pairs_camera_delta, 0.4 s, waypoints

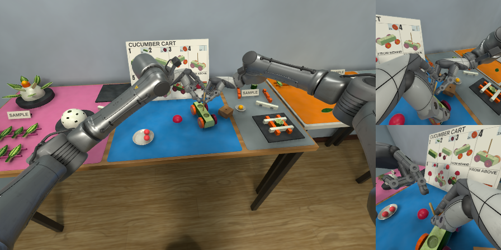R 76 -112 745, -59 78 19, -58 -58 58, 0, tips 17 40 134, 18 58 136, 7 47 76, -11 45 67. L 50 -130 659, 70 59 41, -17 69 -70, 51, tips 11 -5 134, 16 -97 136, 7 -47 81, -10 -43 71. Base. Camera 556, 0 -71 -71

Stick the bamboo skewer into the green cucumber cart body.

R: position x=+0 y=+3 z=+3 rotation rx=-0.1 ry=+0.1 rz=+0.2 grip=+1 thumb thumb_x=+1 thumb_y=+5 thumb_z=-2 index index_x=+1 index_y=-6 index_z=-2 middle middle_x=+0 middle_y=+0 middle_z=+0 ring ring_x=+0 ring_y=+0 ring_z=+0 | L: position x=+8 y=+8 z=+6 rotation rx=+0.1 ry=+0.0 rz=+0.0 grip=+1 thumb thumb_x=+0 thumb_y=+0 thumb_z=+1 index index_x=+0 index_y=+0 index_z=+0 middle middle_x=+0 middle_y=+0 middle_z=+0 ring ring_x=+0 ring_y=+0 ring_z=+0 | base forward=+0 left=-1 turn_left=+0.0
